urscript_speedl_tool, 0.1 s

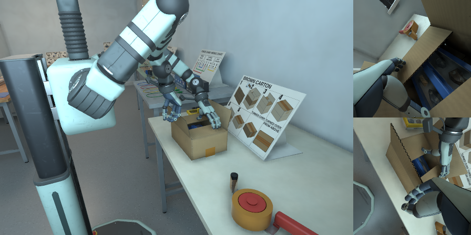R -52 322 786, -35 90 -25, 76 43 49, 6, tips 13 30 105, 17 48 105, 4 48 105, -10 49 102. L 118 408 891, 1 100 -4, -44 4 90, 81, tips 13 31 89, 18 -110 89, 3 -111 90, -11 -111 88. Base. Camera 1282, -2 38 93, 100 5 0

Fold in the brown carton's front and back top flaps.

speedl(in_tool([-0.004, -0.001, -0.001, 0.00, 0.00, 0.00]), a=5) # right
rq_move(237) # right
set_thumb([0.000, 0.000, 0.000]) # right
set_index([0.000, 0.000, 0.000]) # right
set_middle([0.000, 0.000, 0.000]) # right
set_ring([0.000, 0.000, 0.000]) # right
speedl(in_tool([0.000, 0.000, 0.000, 0.00, 0.00, 0.00]), a=5) # left
rq_move(0) # left
set_thumb([0.000, 0.000, 0.000]) # left
set_index([0.000, 0.000, 0.000]) # left
set_middle([0.000, 0.000, 0.000]) # left
set_ring([0.000, 0.000, 0.000]) # left
set_base([0.000, 0.000, 0.00])
